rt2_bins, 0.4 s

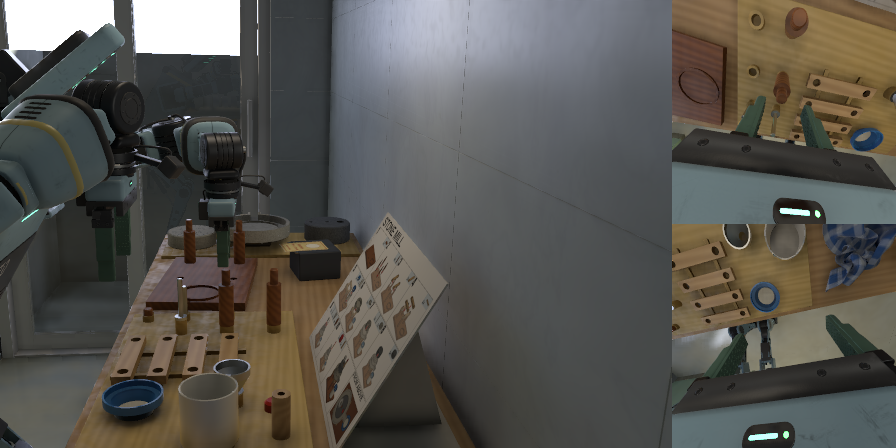R 371 -317 1078, -1 -1 -100, 1 -100 1, 110. L 504 36 972, 1 0 -100, -2 -100 0, 50. Base. Camera 560 -1230 1358, 13 96 -24, 99 -12 3

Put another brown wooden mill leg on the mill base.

0 128 128 128 128 128 128 0 129 130 100 128 128 128 139 128 128 128
